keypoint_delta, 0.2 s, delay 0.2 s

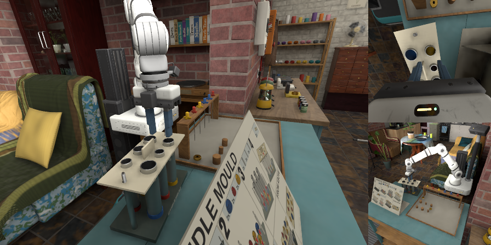R -72 207 440, 1 100 -1, 91 -1 -41, 39. Base. Camera 416, -2 39 92, 100 5 0

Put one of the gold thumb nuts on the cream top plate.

R574513564508501515490501487 B500500500
